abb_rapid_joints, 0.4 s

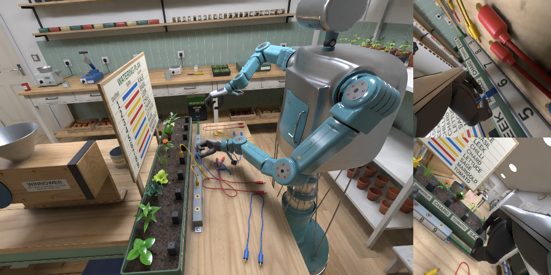R joints 103 84 -126 135 6 -49 89, 444 -332 175, 36 0 -93, 93 0 36, 12, tips 17 28 106, 18 66 108, 6 44 74. L joints 35 3 -72 77 -52 -47 5, 543 -56 71, 93 31 -21, -32 95 0, 7, tips 18 -31 106, 18 -63 108, 7 -43 74. Torso joints 381. Base. Camera 479 717 652, 1 -84 -54, -100 3 -7
T_ROB_R: MoveAbsJ [103.4,84.5,-126.4,134.9,6.2,-49.3,89.0], vmax, fine, tool0;
T_ROB_R: g_MoveTo 12.1;
T_ROB_R: Set_thumb [17.4,27.6,106.5];
T_ROB_R: Set_index [17.7,65.8,108.0];
T_ROB_R: Set_middle [6.2,43.6,74.2];
T_ROB_L: MoveAbsJ [34.8,3.0,-71.9,76.8,-51.5,-47.3,5.3], vmax, fine, tool0;
T_ROB_L: g_MoveTo 6.7;
T_ROB_L: Set_thumb [17.6,-31.3,106.1];
T_ROB_L: Set_index [17.8,-62.8,107.7];
T_ROB_L: Set_middle [6.6,-43.1,74.4];
Set_torso [381.0];
Set_base [0.0,0.0,0.0];

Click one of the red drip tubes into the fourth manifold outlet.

T_ROB_R: MoveAbsJ [103.4,84.4,-126.4,134.9,6.3,-49.3,89.0], vmax, fine, tool0;
T_ROB_R: g_MoveTo 12.4;
T_ROB_R: Set_thumb [17.0,26.8,107.0];
T_ROB_R: Set_index [17.6,66.0,108.1];
T_ROB_R: Set_middle [6.2,43.6,74.3];
T_ROB_L: MoveAbsJ [35.3,11.6,-73.0,95.7,-28.1,-51.8,-10.2], vmax, fine, tool0;
T_ROB_L: g_MoveTo 11.7;
T_ROB_L: Set_thumb [17.6,-27.6,106.1];
T_ROB_L: Set_index [17.7,-64.8,107.7];
T_ROB_L: Set_middle [6.6,-43.3,74.1];
Set_base [0.1,0.0,0.0];
